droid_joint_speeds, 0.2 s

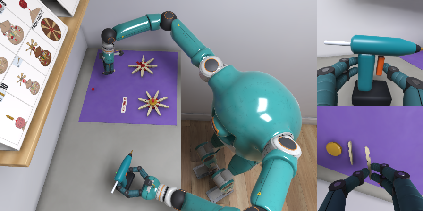R joints 100 108 -78 83 -76 74 88, 504 -584 73, 22 -4 -98, -2 100 -5, 1, tips 0 -10 146, 12 9 147, -12 8 147. L joints 133 61 -130 111 -54 -42 -109, 630 28 115, 67 -74 -8, -74 -67 -1, 46, tips 0 33 146, 12 -30 147, -12 -31 146. Torso joints 381. Base. Camera 633 372 1067, -24 -52 -82, -90 43 -1

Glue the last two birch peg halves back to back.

[-0.20, -0.10, -0.10, -0.48, 0.16, -0.20, 0.26, 1.00, 0.000, 0.000, 0.000, 0.000, 0.000, 0.000, 0.000, 0.000, 0.000, 0.00, 0.00, 0.00, 0.00, 0.00, 0.00, 0.00, 0.76, 0.000, 0.000, 0.000, 0.000, 0.000, 0.000, 0.000, 0.000, 0.000, 0.000, 0.000, 0.000, 0.00]
